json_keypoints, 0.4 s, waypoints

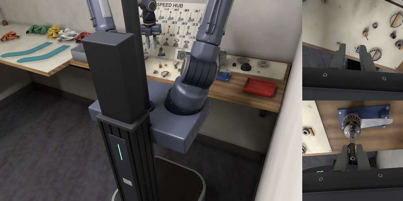R 418 -123 991, -22 0 -98, 0 -100 0, 15. L 384 198 977, 0 0 -100, 25 -97 0, 27. Base. Camera -661 -476 1501, 67 46 -58, 51 -86 -9
{"right": {"points": [444.7, -123.1, 1108.0, 418.0, -105.0, 991.1, 418.1, -140.4, 990.9]}, "left": {"points": [383.8, 197.3, 1097.0, 389.8, 175.1, 977.0, 378.0, 220.2, 977.1]}, "base": [0.0, 0.0, 0.000]}

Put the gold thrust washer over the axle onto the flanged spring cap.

{"right": {"points": [444.5, -122.9, 1087.1, 417.8, -106.8, 970.1, 417.9, -138.3, 970.0]}, "left": {"points": [383.8, 197.5, 1097.0, 389.8, 175.3, 976.9, 378.0, 220.3, 977.1]}, "base": [0.1, 0.0, 0.000]}
